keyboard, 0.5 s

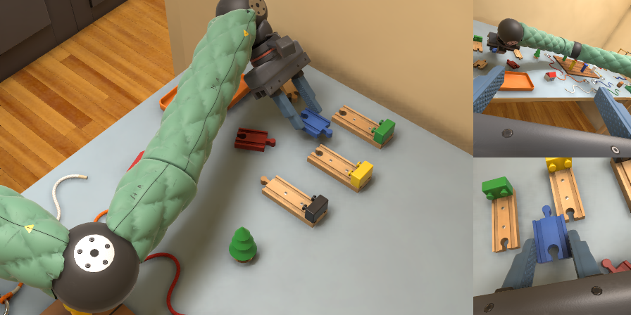R 100 853 796, 53 70 -47, -67 0 -75, 39. L -263 635 1186, 33 7 -94, -92 -20 -34, 110. Camera 900, -2 77 63, 100 3 0

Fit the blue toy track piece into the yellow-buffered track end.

R> a6 f8 s13 x39 L> d1
